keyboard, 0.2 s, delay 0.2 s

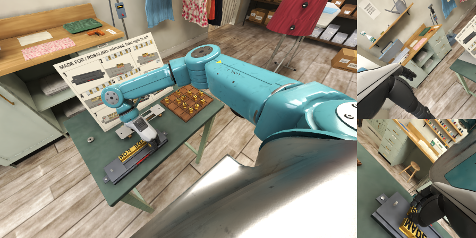R -108 482 254, 0 100 -3, 73 -2 -68, 15, tips 14 32 124, 24 62 125, 6 61 126. L -550 99 59, 0 100 0, 61 0 -79, 96, tips 15 12 123, 21 -106 124, 4 -106 125. Base. Head -38 52. Camera 519, 0 79 62, 100 0 0

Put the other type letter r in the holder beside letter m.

R> d1 r11 w1 z4 thumb 0 -1 0 middle 0 1 0
